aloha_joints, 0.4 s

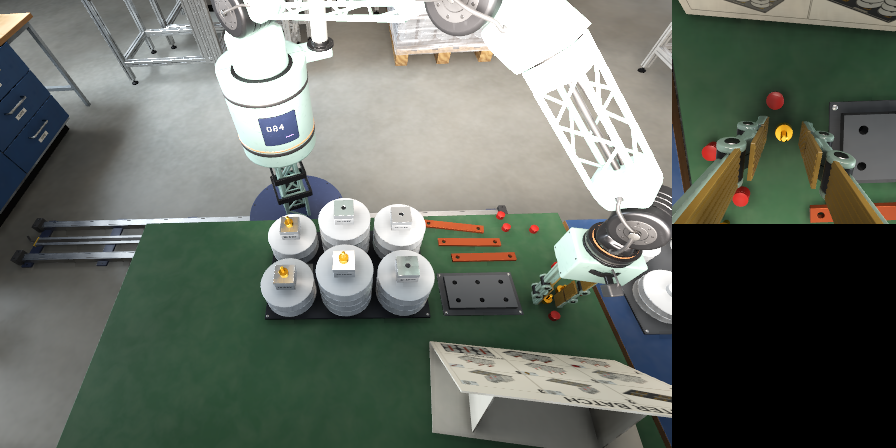R joints -29 71 59 0 50 59, 923 494 30, 0 0 -100, -49 -87 0, 42. Torso joints 202. Base. Camera 1078 -78 852, -56 14 -82, 32 94 -6
[-0.506, 1.238, 1.023, -0.003, 0.879, 1.022, 0.24, 0.202, 0.000, 0.000, 0.000]

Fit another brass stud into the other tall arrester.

[-0.506, 1.239, 1.023, -0.003, 0.879, 1.022, 0.02, 0.202, 0.000, 0.000, 0.000]
